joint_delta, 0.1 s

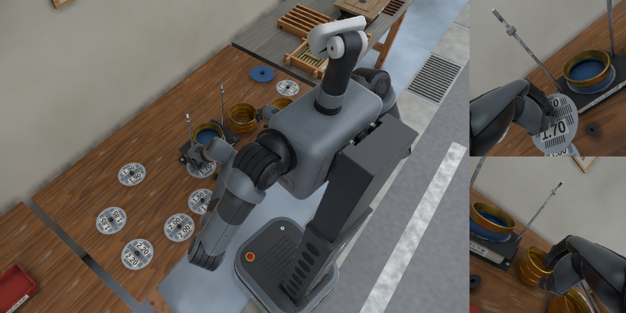R joints -33 25 -35 122 -49 -38 62, 401 -157 145, 38 -2 -92, 92 0 38, 22, tips 17 27 124, 25 66 125, 6 66 124, -14 66 121. L joints -7 45 -46 130 -11 -76 72, 405 171 148, 0 -1 -100, -98 -21 0, 8, tips 17 -35 123, 25 -59 125, 6 -61 125, -13 -54 121. Torso joints 733. Base. Camera -253 583 1274, 43 -38 -82, -66 -75 0

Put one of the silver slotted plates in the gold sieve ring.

R462510560494488523552501t500500500i500500500m500500500r500500500 L562439449489490442482492t503481493i499511496m500507497r500500500 B500500500
